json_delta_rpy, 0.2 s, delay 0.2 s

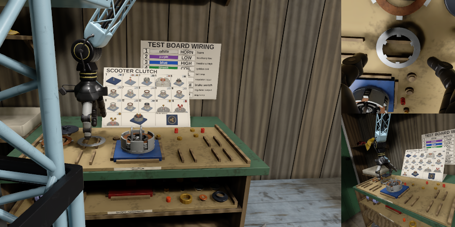R 555 124 82, -1 -1 -100, 96 28 -1, 112, tips 0 -69 176, 30 125 157, 0 66 178, -30 124 157. Camera -281 -303 405, 95 15 -28, 16 -99 4

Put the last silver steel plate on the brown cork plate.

{"arm": {"position": {"x": 0.3, "y": 0.3, "z": -12.5}, "rotation": {"roll": 0.4, "pitch": -0.6, "yaw": 0.3}, "grip": 0.74}}
